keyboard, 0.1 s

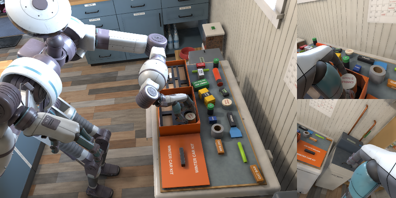R -299 601 427, 0 100 -1, 98 0 -19, 119, tips 21 -14 152, 30 130 154, 6 130 155. L 82 930 817, 44 86 -27, -67 12 -73, 27, tips 21 -25 153, 22 -90 155, 9 -56 78. Base. Camera 1018, -9 69 72, 99 13 0

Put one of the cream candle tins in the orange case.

L> a1 f7 k1 x15
